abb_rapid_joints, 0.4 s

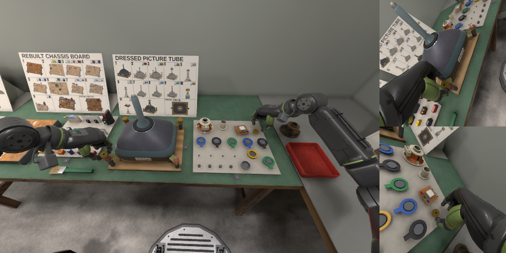R joints 44 49 -33 88 70 -70 -16, 556 -301 48, 1 0 -100, 82 58 1, 21, tips 15 22 124, 15 72 125, 6 43 75, -10 40 66, -22 39 60. L joints 99 95 -105 128 90 -48 -8, 362 316 89, 2 1 -100, -77 64 -1, 10, tips 16 -29 124, 16 -63 125, 7 -45 63, -10 -43 56, -22 -42 51. Torso joints 303. Base. Head 2 47. Camera 100 3 524, 68 2 -73, 3 -100 0
T_ROB_R: MoveAbsJ [44.3,49.2,-32.5,87.6,69.9,-69.7,-16.1], vmax, fine, tool0;
T_ROB_R: g_MoveTo 20.9;
T_ROB_R: Set_thumb [14.9,21.8,124.3];
T_ROB_R: Set_index [15.1,72.0,125.4];
T_ROB_R: Set_middle [6.2,43.3,74.7];
T_ROB_R: Set_ring [-9.9,40.2,65.9];
T_ROB_R: Set_little [-21.6,39.2,59.6];
T_ROB_L: MoveAbsJ [99.0,95.0,-104.9,128.3,89.5,-48.5,-8.4], vmax, fine, tool0;
T_ROB_L: g_MoveTo 10.4;
T_ROB_L: Set_thumb [15.5,-28.9,124.2];
T_ROB_L: Set_index [16.0,-63.5,125.4];
T_ROB_L: Set_middle [6.6,-45.3,62.8];
T_ROB_L: Set_ring [-10.1,-43.3,55.6];
T_ROB_L: Set_little [-21.9,-41.9,51.0];
Set_torso [303.5];
Set_base [0.0,0.0,0.0];
Set_head [1.8,47.0];

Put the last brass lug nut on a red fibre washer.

T_ROB_R: g_MoveTo 20.4;
T_ROB_R: Set_thumb [15.1,21.8,124.3];
T_ROB_R: Set_index [15.5,71.3,124.9];
T_ROB_R: Set_middle [6.2,43.3,74.8];
T_ROB_R: Set_ring [-9.9,40.2,65.0];
T_ROB_R: Set_little [-21.3,39.2,59.7];
T_ROB_L: MoveAbsJ [98.0,94.2,-105.7,127.7,88.5,-46.9,-8.2], vmax, fine, tool0;
T_ROB_L: g_MoveTo 0.0;
T_ROB_L: Set_thumb [17.5,-43.8,120.1];
T_ROB_L: Set_index [17.6,-49.5,120.5];
T_ROB_L: Set_ring [-10.2,-43.6,55.4];
T_ROB_L: Set_little [-21.3,-41.3,51.1];
Set_base [-0.1,-0.1,0.0];
